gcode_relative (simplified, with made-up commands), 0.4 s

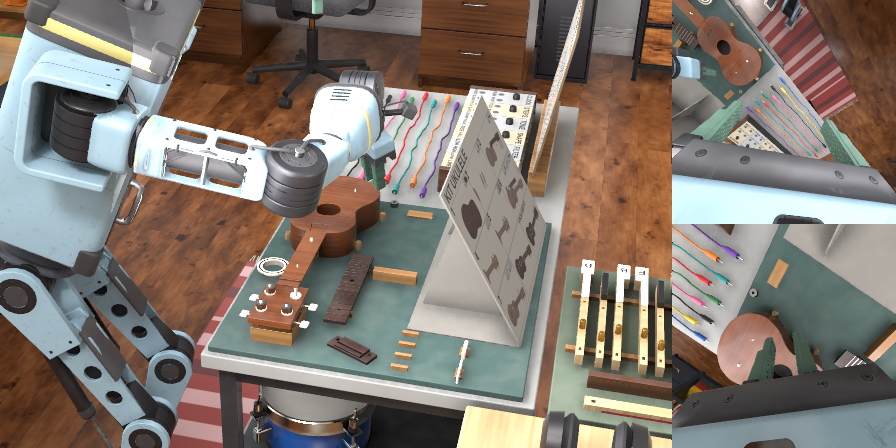R 510 63 930, 14 23 -96, 54 -83 -12, 26. L 366 282 1210, 0 0 -100, -42 91 0, 110. Base. Camera 494 -1782 1878, -3 87 -49, 100 4 1

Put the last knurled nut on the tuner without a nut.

T1 G91 G1 X32.1 Y82.5 Z-36.3 A-0.3 B-6.7 C16.6 S25.6
